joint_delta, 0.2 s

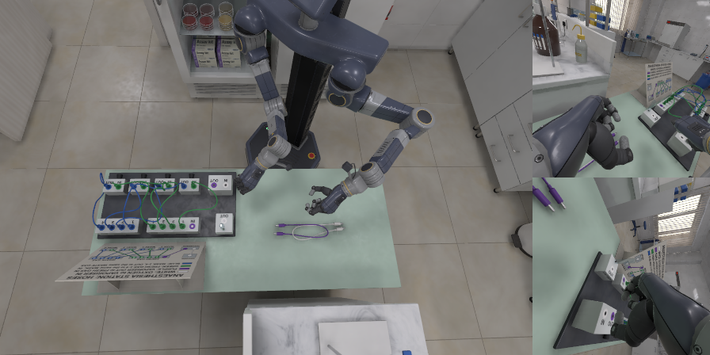R joints -64 49 27 71 -64 -83 -3, 530 61 893, 20 -60 -78, 95 32 0, 11, tips 17 28 107, 18 66 108, 6 43 74, -10 40 66, -22 39 60. L joints 97 84 -87 103 117 -42 25, 474 325 999, 20 -74 -65, -97 -26 0, 17, tips 17 -25 106, 17 -69 108, 6 -44 74, -10 -41 66, -22 -40 59. Torso joints 510. Base. Camera 817 331 1963, -32 -17 -93, -57 82 4

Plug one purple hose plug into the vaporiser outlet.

R500500500501500500499499t500500500i500500500m500500501r500500501l500500500 L500501500501499501501501t500500500i500500500m500500500r500500500l500500499 B501500561
